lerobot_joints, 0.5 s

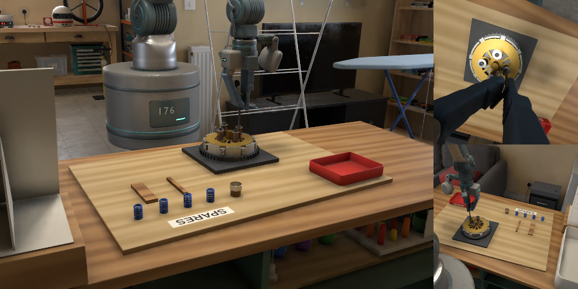R joints -8 30 118 -1 31 9, 501 66 161, 2 -1 -100, 0 100 -1, 4. Torso joints 249. Base. Camera 1462 -563 431, -82 47 -32, 49 87 1
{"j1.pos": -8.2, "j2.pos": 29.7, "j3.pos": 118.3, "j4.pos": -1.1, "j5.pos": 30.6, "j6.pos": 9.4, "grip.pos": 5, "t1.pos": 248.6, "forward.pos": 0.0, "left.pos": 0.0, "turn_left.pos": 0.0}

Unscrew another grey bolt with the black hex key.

{"j1.pos": -9.0, "j2.pos": 29.2, "j3.pos": 119.5, "j4.pos": 0.5, "j5.pos": 30.2, "j6.pos": -57.1, "grip.pos": 0, "t1.pos": 248.5, "forward.pos": 0.0, "left.pos": 0.0, "turn_left.pos": 0.0}
